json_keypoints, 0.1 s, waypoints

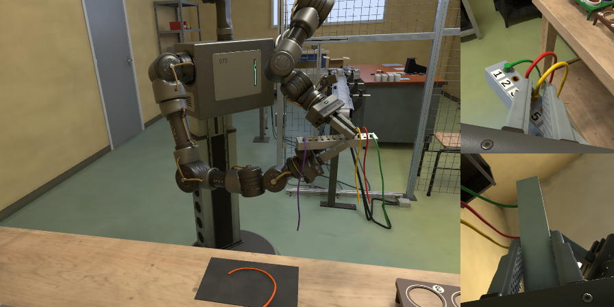R 597 23 180, 54 65 54, -84 49 25, 30. L 621 43 212, 81 24 -54, 18 -97 -16, 14. Camera 1152 -674 494, -80 48 -36, 54 84 -5
{"right": {"points": [532.8, -54.5, 115.0, 618.1, 10.8, 173.9, 576.4, 35.2, 186.2]}, "left": {"points": [524.3, 14.2, 277.1, 624.2, 26.9, 209.7, 618.1, 59.5, 215.1]}}

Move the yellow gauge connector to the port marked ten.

{"right": {"points": [533.3, -53.9, 115.3, 605.7, 18.7, 178.4, 588.9, 28.5, 183.3]}, "left": {"points": [523.7, 15.0, 277.7, 622.4, 33.9, 211.4, 618.8, 53.3, 214.6]}}
